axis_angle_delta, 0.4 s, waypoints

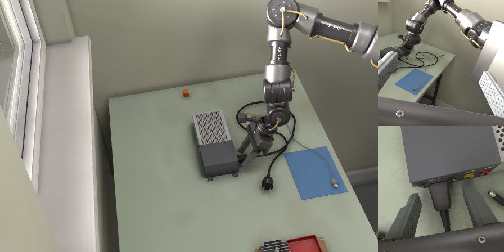R 386 -636 41, 36 -41 -84, -76 -65 0, 55. L 433 35 406, -44 -90 -7, -90 44 -3, 110. Camera 1554 25 1411, -59 -44 -67, -53 84 -9

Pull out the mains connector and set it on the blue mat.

right position: 0.0 0.0 0.0; rotation: -0.63 -0.26 0.73 0.6; gripper: 1.2
left position: 0.0 0.0 0.0
